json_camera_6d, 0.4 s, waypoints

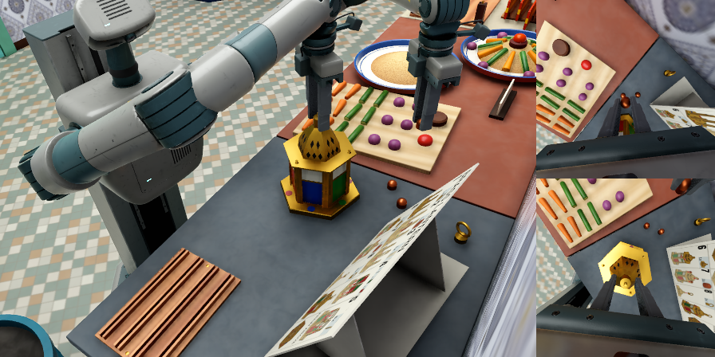R 111 -131 994, 8 74 67, 35 61 -71, 42. L 338 -127 990, 8 74 67, 23 64 -73, 22. Base. Camera 794, -8 -74 -67
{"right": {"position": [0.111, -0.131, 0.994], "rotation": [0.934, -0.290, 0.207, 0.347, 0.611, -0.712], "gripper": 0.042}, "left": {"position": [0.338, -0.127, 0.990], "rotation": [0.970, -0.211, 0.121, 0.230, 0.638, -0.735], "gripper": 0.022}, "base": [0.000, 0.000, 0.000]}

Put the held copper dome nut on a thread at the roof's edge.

{"right": {"position": [0.097, -0.154, 0.956], "rotation": [0.934, -0.290, 0.207, 0.347, 0.611, -0.711], "gripper": 0.042}, "left": {"position": [0.338, -0.127, 0.990], "rotation": [0.970, -0.211, 0.121, 0.230, 0.638, -0.735], "gripper": 0.016}, "base": [0.000, 0.000, 0.000]}
